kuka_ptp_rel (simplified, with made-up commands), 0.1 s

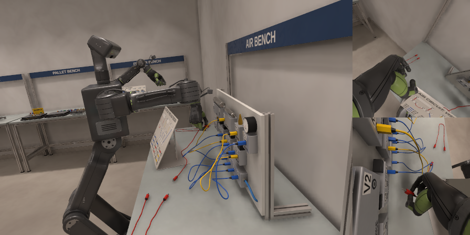R joints 94 14 -98 86 88 -98 -149, 509 -57 191, 48 15 -86, -60 -66 -45, 2, tips 19 34 106, 18 57 108, 6 45 63, -10 43 56, -22 42 51. L joints 116 95 -82 106 -82 85 -104, 404 441 410, 25 -65 -72, -68 -64 35, 14, tips 17 -27 106, 17 -67 108, 7 -44 74, -10 -41 65, -21 -39 60. Torso joints 459. Base. Camera 90 -1081 554, 24 94 -25, 96 -27 -11

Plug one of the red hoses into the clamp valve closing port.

R: PTP_REL {A1 -0.37, A2 -0.66, A3 -2.04, A4 0.51, A5 -3.83, A6 1.59, A7 -1.63}
R: GRIP(0.0)
L: PTP_REL {A1 0.08, A2 -0.11, A3 0.10, A4 -0.10, A5 0.02, A6 0.17, A7 0.03}
L: GRIP(13.9)
SET_torso({t1 -1.0})
